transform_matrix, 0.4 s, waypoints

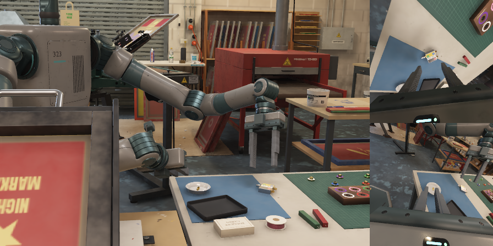R 554 -17 89, -2 87 -49, 96 15 23, 21. L 751 195 85, 14 -46 -88, 95 -18 25, 66. Camera 1078 -1106 502, -42 88 -21, 90 43 2
right matrix: -0.271 0.962 -0.017 0.554 0.464 0.146 0.874 -0.017 0.843 0.229 -0.486 0.089; gripper: 0.021
left matrix: 0.275 0.950 0.144 0.751 0.868 -0.181 -0.462 0.195 -0.413 0.252 -0.875 0.085; gripper: 0.066

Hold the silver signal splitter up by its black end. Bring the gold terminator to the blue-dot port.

right matrix: -0.095 0.987 -0.128 0.580 0.568 0.159 0.808 0.043 0.818 0.004 -0.576 0.048
left matrix: 0.041 0.999 -0.024 0.773 0.866 -0.048 -0.497 0.174 -0.498 -0.001 -0.867 0.051
